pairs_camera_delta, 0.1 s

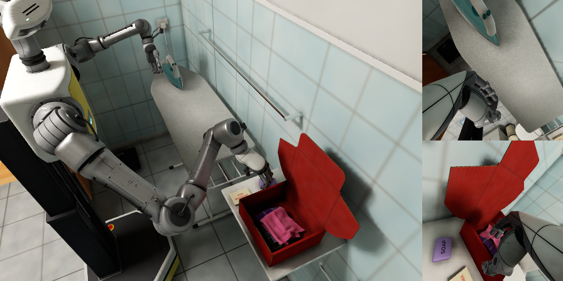R 177 140 1025, 12 70 70, 78 37 -50, 61, tips 12 12 134, 25 90 135, 7 90 135, -11 90 132. L -286 -402 1487, 38 85 -36, 10 -43 -90, 22, tips 15 -31 134, 25 -69 136, 7 -70 135, -11 -70 131. Base. Camera 999, -6 -71 -70

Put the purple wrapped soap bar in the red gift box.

R: position x=+0 y=-11 z=+29 rotation rx=+1.8 ry=+7.2 rz=+4.7 grip=+2 thumb thumb_x=+0 thumb_y=-1 thumb_z=+0 index index_x=+0 index_y=+1 index_z=+0 middle middle_x=+0 middle_y=+1 middle_z=+0 ring ring_x=+0 ring_y=+1 ring_z=+0 | L: position x=+0 y=+0 z=+0 grip=+1 thumb thumb_x=+0 thumb_y=+0 thumb_z=+0 middle middle_x=+0 middle_y=+0 middle_z=+0 | base forward=+0 left=+0 turn_left=+0.0
